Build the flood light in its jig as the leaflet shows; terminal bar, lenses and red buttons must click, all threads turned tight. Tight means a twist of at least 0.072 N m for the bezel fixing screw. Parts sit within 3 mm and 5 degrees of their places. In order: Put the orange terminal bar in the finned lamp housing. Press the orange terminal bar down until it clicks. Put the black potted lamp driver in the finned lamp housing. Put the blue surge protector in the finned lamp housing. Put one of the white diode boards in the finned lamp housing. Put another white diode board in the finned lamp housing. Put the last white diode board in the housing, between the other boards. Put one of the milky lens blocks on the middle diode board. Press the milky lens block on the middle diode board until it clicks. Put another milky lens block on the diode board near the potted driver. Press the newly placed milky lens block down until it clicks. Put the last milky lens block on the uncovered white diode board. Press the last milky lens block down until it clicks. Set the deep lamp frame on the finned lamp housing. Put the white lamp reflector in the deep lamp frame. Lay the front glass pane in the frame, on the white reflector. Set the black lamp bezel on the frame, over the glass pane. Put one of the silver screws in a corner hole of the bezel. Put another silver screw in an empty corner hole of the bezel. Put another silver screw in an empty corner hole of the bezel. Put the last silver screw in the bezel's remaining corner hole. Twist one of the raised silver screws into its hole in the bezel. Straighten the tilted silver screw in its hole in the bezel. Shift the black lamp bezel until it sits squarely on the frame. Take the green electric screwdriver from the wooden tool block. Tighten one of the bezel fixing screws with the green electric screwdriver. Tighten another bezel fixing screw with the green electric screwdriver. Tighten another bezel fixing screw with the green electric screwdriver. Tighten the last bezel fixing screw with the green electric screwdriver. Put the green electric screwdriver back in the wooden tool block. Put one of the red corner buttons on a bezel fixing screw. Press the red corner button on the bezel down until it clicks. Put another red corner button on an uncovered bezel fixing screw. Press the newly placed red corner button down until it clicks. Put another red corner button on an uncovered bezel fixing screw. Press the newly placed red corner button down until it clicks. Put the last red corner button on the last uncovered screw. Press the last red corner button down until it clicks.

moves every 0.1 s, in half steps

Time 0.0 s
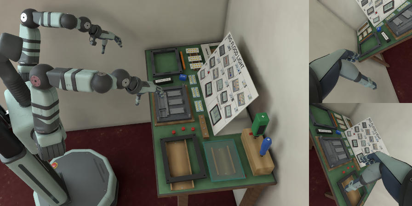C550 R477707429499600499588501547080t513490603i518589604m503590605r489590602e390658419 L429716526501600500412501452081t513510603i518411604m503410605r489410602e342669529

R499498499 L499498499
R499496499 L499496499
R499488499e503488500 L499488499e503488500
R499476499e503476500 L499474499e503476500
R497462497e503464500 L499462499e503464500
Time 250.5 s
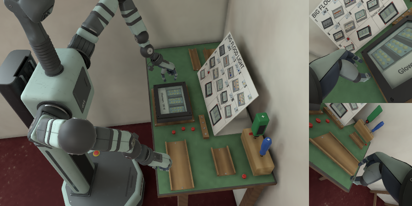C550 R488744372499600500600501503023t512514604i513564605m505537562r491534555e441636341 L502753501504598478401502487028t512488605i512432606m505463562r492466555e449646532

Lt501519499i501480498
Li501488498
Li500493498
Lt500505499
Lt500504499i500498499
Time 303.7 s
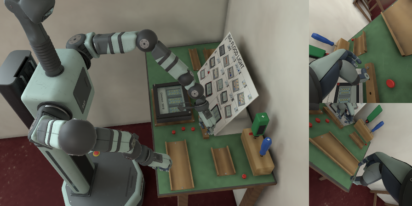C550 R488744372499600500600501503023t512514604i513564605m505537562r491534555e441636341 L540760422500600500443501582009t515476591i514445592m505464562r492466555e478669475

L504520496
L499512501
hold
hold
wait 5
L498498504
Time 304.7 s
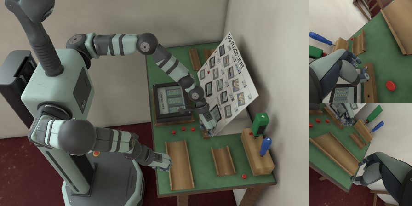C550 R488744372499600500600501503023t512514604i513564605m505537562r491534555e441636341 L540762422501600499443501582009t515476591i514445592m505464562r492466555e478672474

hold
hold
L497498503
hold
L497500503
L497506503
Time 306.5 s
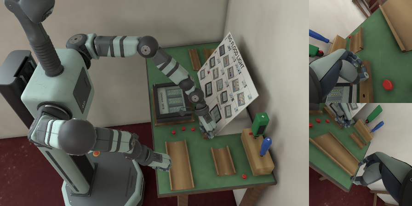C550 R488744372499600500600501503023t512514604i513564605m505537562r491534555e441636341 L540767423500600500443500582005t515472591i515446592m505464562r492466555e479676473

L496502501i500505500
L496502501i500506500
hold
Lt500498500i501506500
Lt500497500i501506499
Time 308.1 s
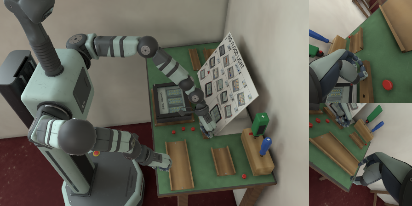C550 R487744372499600500600501503023t512514604i513564605m505537562r491534555e441636341 L540767423500600500443500582000t515470590i516453592m505464556r492466551e479676473

L497490503t500496499r500499498
L497486503
L496484501t501496498i500504498m500499499
L497480500
L499478501
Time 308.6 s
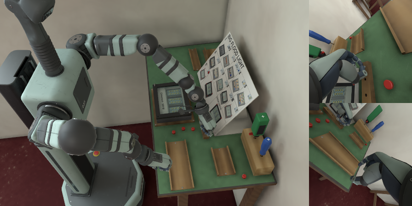C550 R487744372499600500600501503023t512514604i513564605m505537562r491534555e441636341 L540764423500600500443500582000t515467589i516456591m505463554r492465549e478673474

L499480501t500498500i500502499r500499499
L490480504t499501502i500500501m500501508r500501507
L488484505t499498502i500502501
Lt499497501m500500507
Lt500499500i500501500
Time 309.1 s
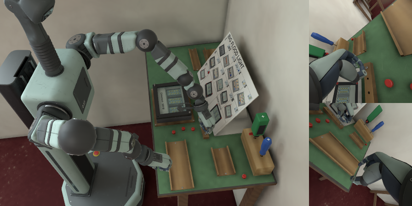C550 R487744372499600500600501503023t512514604i513564605m505537562r491534555e441636341 L539760423500600500443500582000t514466591i516456592m505464561r492466555e478669475

Lt501497498i501503498m500499500r500500499
L499498501t501499498i501501498r500500499
Lt500504499i499495499
Lt500509501i499490500m500500501r500500501
Lt500510502i499490501
Lt500507501i499493501
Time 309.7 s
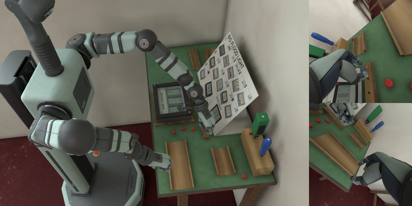C550 R487744372499600500600501503023t512514604i513564605m505537562r491534555e441636341 L539760423500600500443500582005t515473591i515448592m505463562r492466555e478669475

Li499497500
hold
hold
L496496501
hold
L499496501
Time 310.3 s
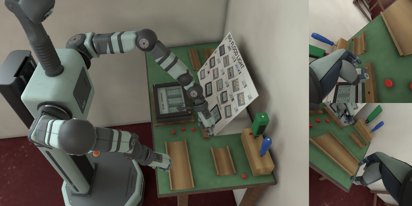C550 R488744372499600500600501503023t512514604i513564605m505537562r491534555e441636341 L538759423500600500443500582009t515476591i514445592m505463563r492466555e478668475

hold
L503502500
L506508498499502499500
L506512498
L503512500
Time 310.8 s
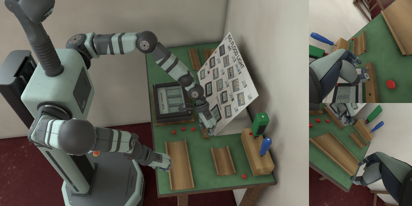C550 R488744372499600500600501503023t512514604i513564605m505537562r491534555e441636341 L540761423501600499443501582009t515476591i514445592m505463563r492466555e478671474

L499510501
hold
hold
hold
hold
L497506503
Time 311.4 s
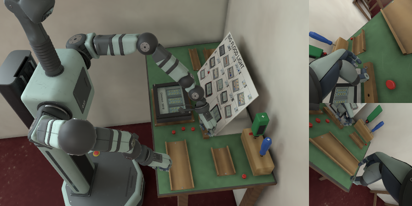C550 R488744372499600500600501503023t512514604i513564605m505537562r491534555e441636341 L540762423501600499443501582009t515476591i514445592m505463563r492466555e478672474

L497512503500498500500
L497514503
L496512501
L497510503
L499508501
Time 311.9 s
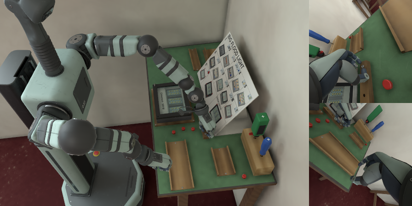C550 R488744372499600500600501503023t512514604i513564605m505537562r491534555e441636341 L540766423501600500443501582009t515476591i514445592m505463563r492466555e479675473

L499504501
L497504500
hold
hold
Lt500498500i500501501
Lt500495500i500505501
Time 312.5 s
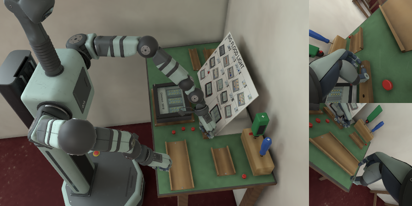C550 R487744372499600500600501503023t512514604i513564605m505537562r491534555e441636341 L540767423501600499443501582008t515475591i515446591m505463563r492466555e479676473

L497500503
Lt500501500i501505500
Li501506500
Li501506499
Li501507499
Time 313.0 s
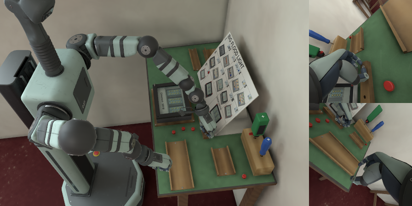C550 R488744372499600500600501503023t512514604i513564605m505537562r491534555e441636341 L541766422501600499443501582006t514475591i515449593m505463563r492466555e479676473

Li501507499
Li500501500
Lt500497499i500502499m500500499r500500499
Lt501495498i501503497m500500497r500500497
hold
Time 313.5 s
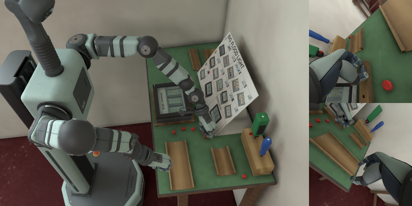C550 R488744372499600500600501503023t512514604i513564605m505537562r491534555e441636341 L540767422501600499443501582002t515473590i516454591m505463561r492466554e479676473

Lt500496499i500504498m500500497
Lt500498500i500504499m500500497r500500498
Lr500500498
Lm500500497r500500498
Lt500498499r500500498
Lm500500497
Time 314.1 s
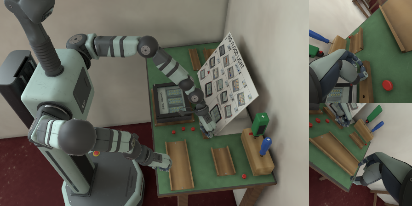C550 R487744372499600500600501503023t512514604i513564605m505537562r491534555e441636341 L540767422501600500443501582000t515471590i516454592m505463557r492466551e479676473

Lr500499498
hold
L497498503
L497494503i501505498r500499499
L497488503
L497484503i501505497
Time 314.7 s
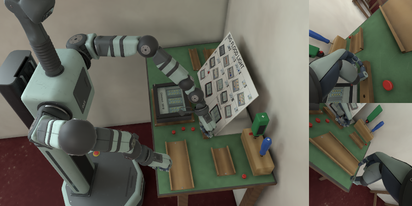C550 R488745372499600500600501503023t512514604i513564605m505537562r491534555e441636341 L540766422501600500443501582000t515471590i516454592m506463554r492465548e479675473

L496480501
L499478501
L499480501i501503498
L496480501
L483476507
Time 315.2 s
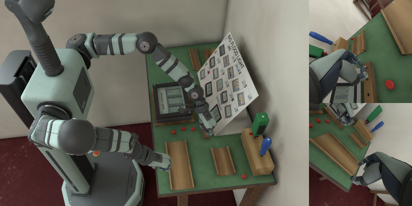C550 R487744372499600500600501503023t512514604i513564605m505537562r491534555e441636341 L540762423501600500443501582001t514472590i516455591m506463554r492464548e478671474

L465472515t500496498i500504498
L443466526
L424460532499500501500
L411458539
L405460541500500503500
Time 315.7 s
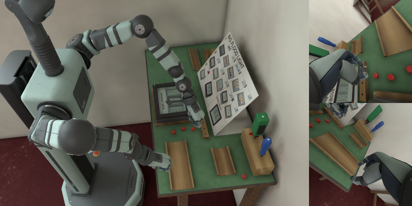C550 R487744372499600500600501503023t512514604i513564605m505537562r491534555e441636341 L525753429501600499443501582001t514472590i516455591m505463554r492464548e474654481

L403466541
L403474541500500503500e472448544
L398482542
L400488544500500503500
L403498541
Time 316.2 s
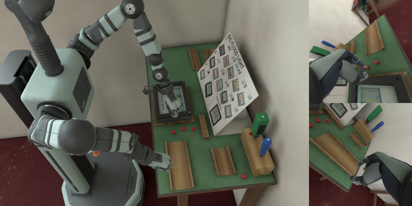C550 R487744372499600500600501503023t512514604i513564605m505537562r491534555e441636341 L500747439499600499443501582001t514472590i516455591m505463554r492464548e467639492

L411506536500502503500
L433518527
L459524517
L481524509
L494516502
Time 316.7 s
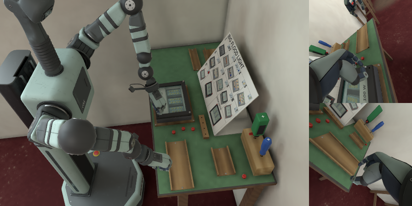C550 R487744372499600500600501503023t512514604i513564605m505537562r491534555e441636341 L485751445498600499443500582001t514472590i516455591m505463554r492464548e466640497

L497508500
L499502499
L497500500
hold
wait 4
L500500500
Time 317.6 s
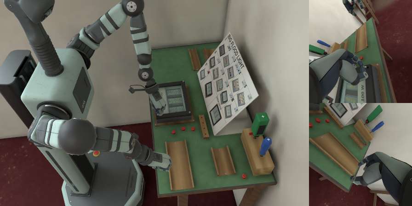C550 R488744372499600500600501503023t512514604i513564605m505537562r491534555e441636341 L485752445498600499443500582001t514472590i516455591m505463554r492464548e467642497

hold
hold
hold
L499500499507500505500t501495498
L500500497514500509500
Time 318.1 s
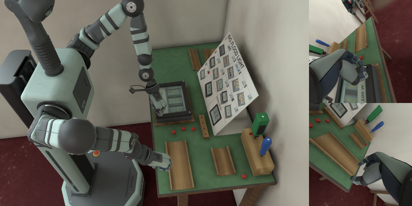C550 R488744372499600500600501503023t512514604i513564605m505537562r491534555e441636341 L485753445496600502443496582001t514472590i516455591m505463554r492464548e467641496

L502500496518500511500
L502500496519500510500
L502500496519500510500
L500500497518500511500
L500500497516500509500
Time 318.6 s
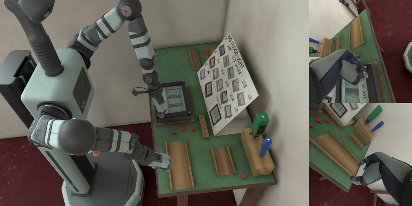C550 R488744372499600500600501503023t512514604i513564605m505537562r491534555e441636341 L486753444486597518445477580001t514472590i516455592m505463554r492464548e465637483

L500502497516502509500
L500504497
L499504499504500502500
L497504503
hold
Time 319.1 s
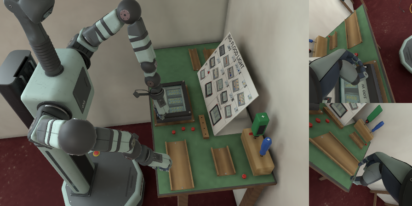C550 R488744372499600500600501503023t512514604i513564605m505537562r491534555e441636341 L486754444483596524446471579000t514472590i516455592m505463554r492464548e465637478

hold
hold
hold
L498500504497500500500
L498500504496500501500
hold
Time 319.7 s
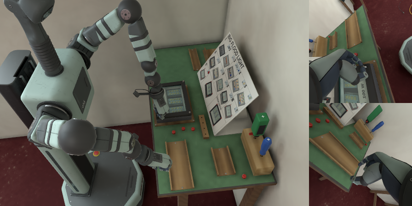C550 R488744372499600500600501503023t512514604i513564605m505537562r491534555e441636341 L486754444483596523446472579000t514472590i516455592m505463554r492464548e466637479

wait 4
L499500501
hold
L499502501
hold
L499502501
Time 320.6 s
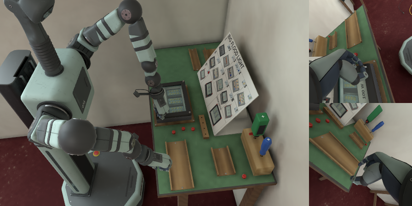C550 R488744372499600500600501503023t512514604i513564605m505537562r491534555e441636341 L486755444483596522446472579000t514472590i516455592m505463554r492464548e466638479

L499504501
hold
L496504501
hold
hold
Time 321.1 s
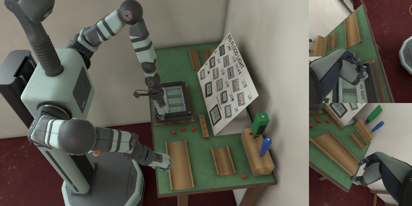C550 R488744372499600500600501503023t512514604i513564605m505537562r491534555e441636341 L486756445483596522446472579000t514472590i516455592m505463554r492464548e466639479

L499498501
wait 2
L499500501
L499502501
L499504501
L499504501
L499504501
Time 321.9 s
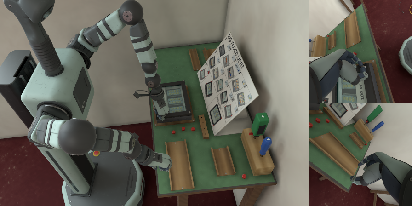C550 R488744372499600500600501503023t512514604i513564605m505537562r491534555e441636341 L486757445483596522446472579001t514472590i516455592m505463554r492464548e467639479

hold
hold
hold
Lt500498499i500502499
Lt500501500i500501500
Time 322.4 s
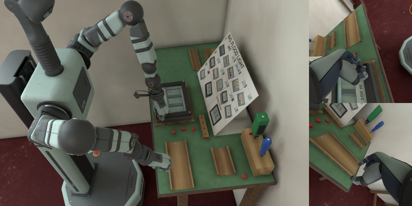C550 R488744372499600500600501503023t512514604i513564605m505537562r491534555e441636341 L486757445483596522446472579001t514472590i516455592m505463554r492464548e467640479

L499496501i500499500
Lt500501500
L499494501t500501500i500498500
L499494501t500504500i499493500m500500502r500501503
L499488501t500505500i499491500m500500505r500501504
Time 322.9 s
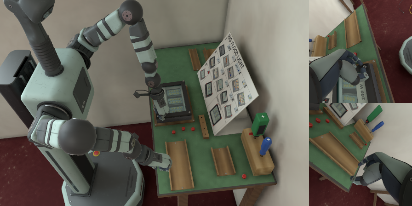C550 R488744372499600500600501503023t512514604i513564605m505537562r491534555e441636341 L486756445483596522446472579006t514475590i515450592m505463555r492465549e467639479

L497482503497502500500t500503500i499493500m500500505r500501505
L496476514496506498500m500500505r500501505
L495472534496512496500t500499501m500500504
L494476556493520495500
L491484575490526495500t500499500
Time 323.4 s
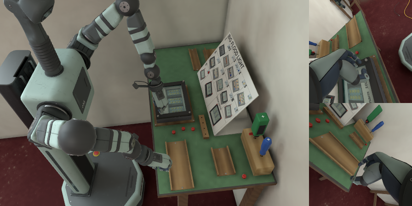C550 R487744372499600500600501503023t512514604i513564605m505537562r491534555e441636341 L485750452488597520454477586010t514476591i515445592m506463562r492466555e463634487

L491492586489530494500
L490496589488532492500
L489500587486532494500
L491500586485532495500
L491500586486534496500
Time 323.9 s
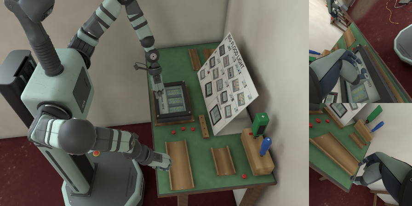C550 R488744372499600500600501503023t512514604i513564605m505537562r491534555e441636341 L484750472497599511476488596009t514476590i515445592m506463562r492466555e458636511

L491500586486534496500
L492500582489532497500e478520557
L493502576489528497500e482522546
L495504561492522499500
L495506542494516500500
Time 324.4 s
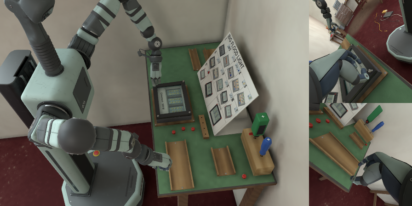C550 R488744373499600500600501503023t512514604i513564605m505537562r491534555e441636341 L482750493501600500504500600009t514476590i515445592m506463562r492466555e453641524

L496508520
L497508505
L499506499500500500500
L499502499
hold
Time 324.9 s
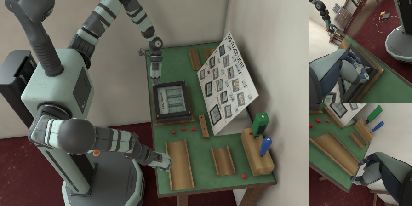C550 R488744372499600500600501503023t512514604i513564605m505537562r491534555e441636341 L482752495501600500506500600009t514476590i515445592m506463562r492466555e454643525

hold
hold
L499504501
L499510501
L499514501
L499512501
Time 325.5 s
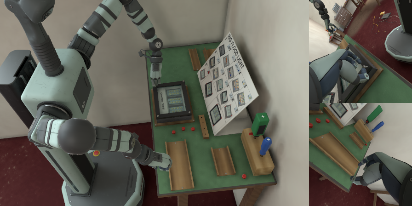C550 R488744372499600500600501503023t512514604i513564605m505537562r491534555e441636341 L482754495501600500506500600009t514476590i515445592m506463562r492466555e455644525

L497510500
L499508499
L499504499
hold
L497500500
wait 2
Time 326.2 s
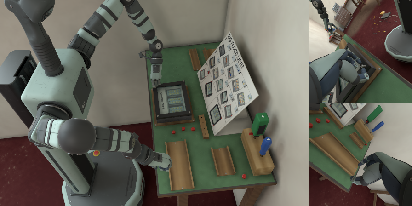C550 R488744372499600500600501503023t512514604i513564605m505537562r491534555e441636341 L482756495501600500506500600009t514476590i515445592m506463562r492466555e456646526

hold
Lt500497500i500504500
Lt500496500i500505500
hold
Lt500497500i500505500
Li500505500
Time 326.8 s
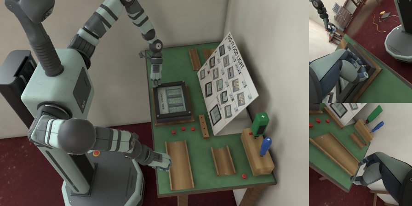C550 R488744372499600500600501503023t512514604i513564605m505537562r491534555e441636341 L482756495501600500506500600003t514472590i515450592m506463562r492466555e456646526

Li501505500
Lt500497500i501505499
Lt500501500i500501500
Lt500498498i500502498m500500499r500500499
Lm500500498r500500498
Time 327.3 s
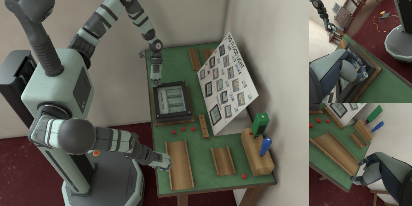C550 R488744372499600500600501503023t512514604i513564605m505537562r491534555e441636341 L482756495501600500506500600000t514472590i516454592m506463562r492466555e456646525

Lt501496499i501503499m500500497
Lt501497499r500500498
Lm500500498
Lm500500498r500499498
hold
hold
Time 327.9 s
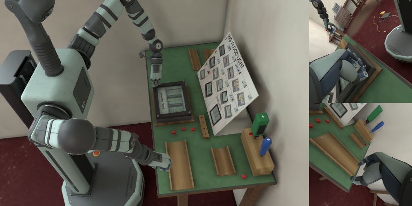C550 R488744372499600500600501503023t512514604i513564605m505537562r491534555e441636341 L482756495501600500506500600000t515471591i516454592m506463558r492465551e456646525

L497498500
L496496498
hold
hold
L496498498
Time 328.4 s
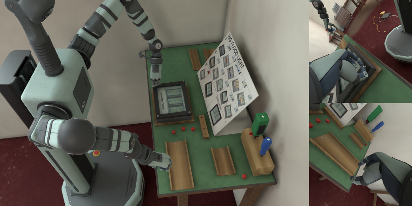C550 R488744372499600500600501503023t512514604i513564605m505537562r491534555e441636341 L482756495501600500506500600000t515471591i516454592m506463557r492465551e456646525

L497500500
L499502501
hold
L499502501
L496502501
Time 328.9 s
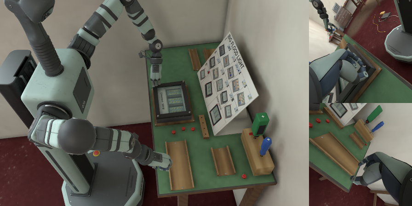C550 R488744372499600500600501503023t512514604i513564605m505537562r491534555e441636341 L482756495501600500506500600000t515472590i516454592m506463557r492465551e456646526

L494502500
L495500497
L496500496
L499500496
L500500494
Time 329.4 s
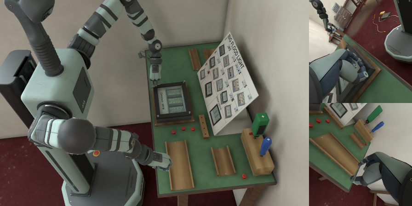C550 R487744372499600500600501503023t512514604i513564605m505537562r491534555e441636341 L481757495501600500506500600000t515472590i516455592m506463557r492465551e456646526

L502502496
L501502499
hold
L501502501
L500504503
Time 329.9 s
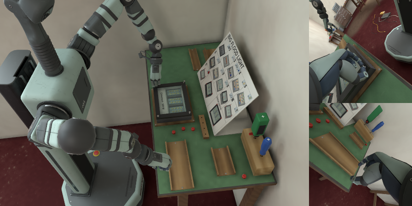C550 R487744372499600500600501503023t512514604i513564605m505537562r491534555e441636341 L482756495501600500506500600000t515472590i516455592m506463557r492465551e456646525

L497504500
hold
hold
hold
hold
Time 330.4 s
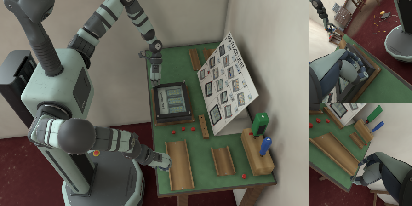C550 R487744372499600500600501503023t512514604i513564605m505537562r491534555e441636341 L481757495501600500506500600000t515472590i516456591m506463557r492465551e456646526

L499498499
hold
hold
hold
hold
